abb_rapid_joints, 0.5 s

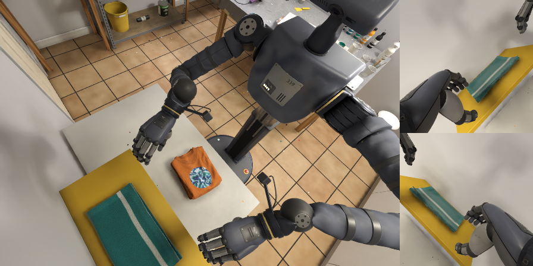R joints 46 22 -35 114 21 -76 30, 614 -69 486, 44 15 -89, 84 29 46, 59, tips 15 10 124, 21 84 125, 4 84 126, -12 84 122, -27 87 109. L joints 117 62 -124 115 33 -30 75, 611 221 487, 44 -15 -88, -84 28 -47, 59, tips 15 -10 124, 21 -84 125, 4 -84 125, -12 -85 122, -28 -87 109. Torso joints 897. Base. Camera 679 131 1040, -37 -28 -89, -78 62 13
T_ROB_R: MoveAbsJ [46.3,22.2,-35.4,113.5,20.6,-75.8,29.6], vmax, fine, tool0;
T_ROB_R: g_MoveTo 58.9;
T_ROB_R: Set_thumb [14.8,10.1,124.4];
T_ROB_R: Set_index [20.8,84.0,125.3];
T_ROB_R: Set_middle [3.8,83.9,125.6];
T_ROB_R: Set_ring [-12.5,84.4,122.0];
T_ROB_R: Set_little [-27.4,86.5,108.9];
T_ROB_L: MoveAbsJ [117.0,61.6,-124.5,114.8,32.9,-29.7,74.9], vmax, fine, tool0;
T_ROB_L: g_MoveTo 59.4;
T_ROB_L: Set_thumb [14.6,-9.8,124.2];
T_ROB_L: Set_index [20.8,-84.5,125.2];
T_ROB_L: Set_middle [4.4,-84.0,125.1];
T_ROB_L: Set_ring [-12.4,-84.7,121.9];
T_ROB_L: Set_little [-27.8,-87.4,109.1];
Set_torso [897.1];
Set_base [0.0,0.0,0.0];

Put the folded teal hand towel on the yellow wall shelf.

T_ROB_R: MoveAbsJ [43.3,26.8,-32.8,120.2,23.3,-80.6,30.8], vmax, fine, tool0;
T_ROB_R: g_MoveTo 96.0;
T_ROB_R: Set_thumb [14.8,-11.9,123.4];
T_ROB_R: Set_index [20.8,105.4,124.5];
T_ROB_R: Set_middle [3.8,105.9,125.6];
T_ROB_R: Set_ring [-12.5,107.0,121.1];
T_ROB_R: Set_little [-28.5,104.6,102.3];
T_ROB_L: MoveAbsJ [117.0,65.6,-122.9,120.6,36.8,-35.6,71.0], vmax, fine, tool0;
T_ROB_L: g_MoveTo 96.0;
T_ROB_L: Set_thumb [15.5,12.6,123.4];
T_ROB_L: Set_index [20.8,-105.8,124.4];
T_ROB_L: Set_middle [4.4,-106.0,125.1];
T_ROB_L: Set_ring [-12.4,-107.3,121.1];
T_ROB_L: Set_little [-27.7,-104.4,102.5];
